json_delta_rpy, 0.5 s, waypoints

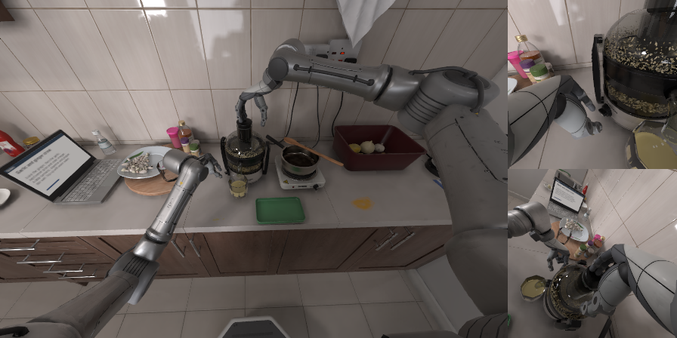R 715 -26 302, 0 0 -100, 51 86 0, 68, tips 12 9 134, 24 93 135, 6 93 135, -11 93 131. L 698 123 63, 7 -50 -87, -99 -15 0, 14, tips 15 -29 134, 16 -72 136, 6 -47 80, -11 -44 71. Base. Head -3 43. Camera 139 -4 599, 73 -4 -68, -5 -100 0

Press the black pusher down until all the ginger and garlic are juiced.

{"right": {"position": {"x": 0.5, "y": 0.0, "z": -3.0}, "rotation": {"roll": -0.2, "pitch": 0.4, "yaw": -0.1}, "thumb": {"thumb_x": -0.3, "thumb_y": 0.2, "thumb_z": 0.0}, "index": {"index_x": 0.0, "index_y": 0.1, "index_z": 0.0}, "middle": {"middle_x": 0.2, "middle_y": 0.3, "middle_z": 0.9}, "ring": {"ring_x": 0.1, "ring_y": -0.3, "ring_z": -0.1}}, "left": {"position": {"x": 0.5, "y": 0.7, "z": -0.4}, "rotation": {"roll": -0.1, "pitch": -0.6, "yaw": 0.0}, "thumb": {"thumb_x": 0.2, "thumb_y": 0.1, "thumb_z": 0.0}, "index": {"index_x": -0.3, "index_y": -0.6, "index_z": 0.1}, "middle": {"middle_x": -0.2, "middle_y": -0.1, "middle_z": -0.4}, "ring": {"ring_x": 0.0, "ring_y": 0.0, "ring_z": 0.6}}, "base": {"forward": 0.0, "left": -0.6, "turn_left": 0.0}, "head": {"pan": 0.0, "tilt": -0.2}}
